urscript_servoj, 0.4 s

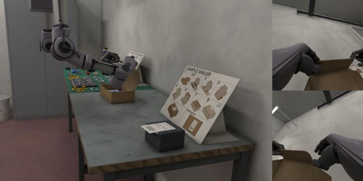R joints -8 15 82 146 -58 -109, 440 -131 246, 57 79 -22, 37 0 93, 23, tips 15 28 124, 22 66 125, 5 66 125, -11 40 66, -27 38 60. L joints -6 10 82 140 -58 -109, 448 92 247, 57 -79 -22, -34 1 -94, 0, tips 15 -41 123, 21 -53 125, 5 -52 125, -12 -42 57, -28 -39 52. Torso joints 678. Base. Camera -159 -1442 420, 43 87 -23, 90 -44 3
servoj([-0.1416, 0.2680, 1.4301, 2.5429, -1.0153, -1.8962]) # right
rq_move(193) # right
set_thumb([0.015, 0.028, 0.124]) # right
set_index([0.022, 0.066, 0.125]) # right
set_middle([0.005, 0.066, 0.125]) # right
set_ring([-0.011, 0.040, 0.066]) # right
set_little([-0.027, 0.038, 0.060]) # right
servoj([-0.1132, 0.1760, 1.4308, 2.4402, -1.0130, -1.8999]) # left
rq_move(255) # left
set_thumb([0.015, -0.041, 0.123]) # left
set_index([0.021, -0.053, 0.125]) # left
set_middle([0.005, -0.052, 0.125]) # left
set_ring([-0.012, -0.042, 0.057]) # left
set_little([-0.028, -0.039, 0.052]) # left
set_torso([0.678])
set_base([0.000, 0.000, 0.0000])

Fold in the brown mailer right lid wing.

servoj([-0.1132, 0.3891, 1.3727, 2.5270, -0.9589, -1.4661]) # right
rq_move(192) # right
set_index([0.022, 0.067, 0.125]) # right
set_ring([-0.012, 0.040, 0.066]) # right
set_little([-0.027, 0.038, 0.059]) # right
servoj([-0.1132, 0.1754, 1.4309, 2.4392, -1.0127, -1.8995]) # left
set_thumb([0.020, -0.075, 0.105]) # left
set_index([0.019, -0.033, 0.115]) # left
set_middle([0.005, -0.034, 0.114]) # left
set_little([-0.027, -0.040, 0.051]) # left
set_base([0.000, 0.000, -0.0001])
